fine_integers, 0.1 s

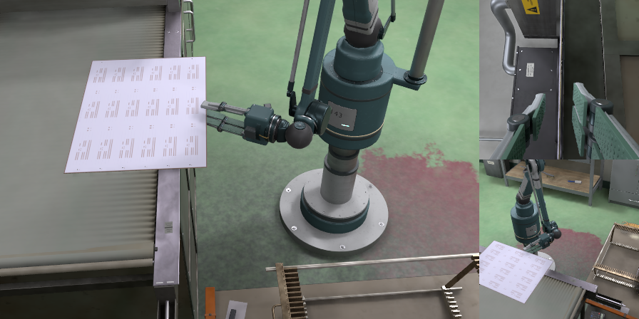R 678 -271 1079, 14 -99 0, 0 0 -100, 39. Camera 1762 486 2192, -60 -36 -71, -50 86 -1
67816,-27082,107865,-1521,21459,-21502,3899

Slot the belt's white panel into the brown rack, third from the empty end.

68247,-30066,107802,-1583,21427,-21482,2809
